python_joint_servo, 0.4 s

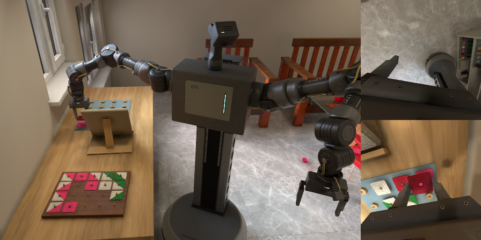R joints 74 116 -103 74 -65 14 25, 51 -803 79, 0 0 -100, 43 -90 0, 55. L joints -33 130 17 110 -57 23 135, 446 482 229, 0 0 -100, 0 -100 0, 110. Torso joints 715. Base. Camera 1224 287 947, -80 -31 -51, -36 93 1
right.servo_j([1.286, 2.022, -1.802, 1.297, -1.128, 0.243, 0.441])
right.gripper.move(0.055)
left.servo_j([-0.578, 2.275, 0.295, 1.928, -0.989, 0.400, 2.361])
left.gripper.move(0.110)
torso.move(0.715)
base.move(0.000, 0.000, 0.000)

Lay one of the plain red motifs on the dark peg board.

right.servo_j([1.313, 1.877, -1.671, 1.463, -1.234, 0.110, 0.735])
right.gripper.move(0.040)
left.servo_j([-0.581, 2.275, 0.294, 1.927, -0.987, 0.399, 2.360])
torso.move(0.716)
